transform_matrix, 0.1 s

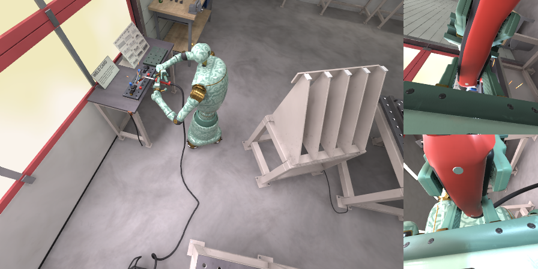R 435 32 136, -59 81 1, 10 8 -99, 34. L 512 25 134, 23 -97 0, 0 -1 -100, 41. Base. Camera -85 1167 1351, 4 -48 -87, -97 -23 8
right matrix: 0.799 0.100 -0.593 0.435 0.587 0.082 0.805 0.032 0.129 -0.992 0.007 0.136; gripper: 0.034
left matrix: -0.973 -0.003 0.231 0.512 -0.231 -0.006 -0.973 0.025 0.005 -1.000 0.005 0.134; gripper: 0.041
base: 0.000 0.000 0.000

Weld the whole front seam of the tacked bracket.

right matrix: 0.799 0.102 -0.593 0.434 0.586 0.091 0.805 0.030 0.136 -0.991 0.013 0.138; gripper: 0.000
left matrix: -0.973 -0.004 0.232 0.512 -0.232 -0.003 -0.973 0.022 0.004 -1.000 0.002 0.135; gripper: 0.036
